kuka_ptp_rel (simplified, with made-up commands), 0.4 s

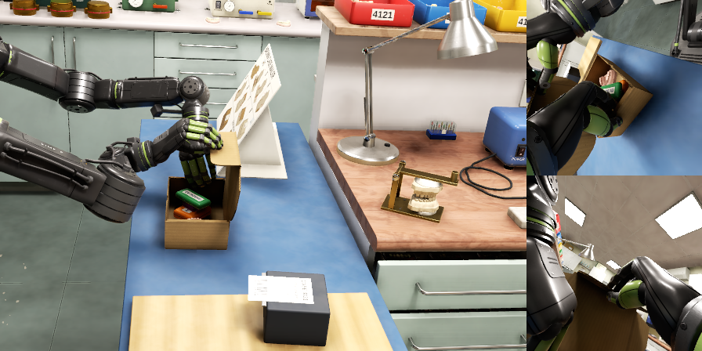R joints 62 5 -101 87 -47 -102 100, 565 32 198, 95 -17 -27, 27 -5 96, 3, tips 14 38 125, 21 55 125, 4 56 125, -13 55 122, -27 57 109. L joints 54 26 -45 67 87 -84 -94, 549 126 61, 26 -12 -96, 42 91 0, 3, tips 15 -36 124, 21 -56 125, 3 -53 125, -12 -50 121, -28 -52 110. Torso joints 440. Base. Camera 240 -1293 778, 29 86 -43, 96 -28 8

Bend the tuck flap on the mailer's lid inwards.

R: PTP_REL {A1 -1.95, A2 1.21, A3 7.54, A4 9.16, A5 3.56, A6 0.00, A7 -9.60}
R: GRIP(38.3)
R: SET_thumb({thumb_x -0.2, thumb_y -14.6, thumb_z -0.5})
R: SET_index({index_x -0.5, index_y 17.9, index_z -0.4})
R: SET_middle({middle_x -0.1, middle_y 14.7, middle_z -0.6})
R: SET_ring({ring_x 0.3, ring_y 19.6, ring_z -1.3})
R: SET_little({little_x -0.4, little_y 12.5, little_z 0.6})
L: PTP_REL {A1 0.37, A2 0.15, A3 0.11, A4 0.60, A5 0.11, A6 -0.39, A7 0.67}
L: GRIP(0.0)
SET_base({forward 0.2, left -0.2, turn_left 0.04})
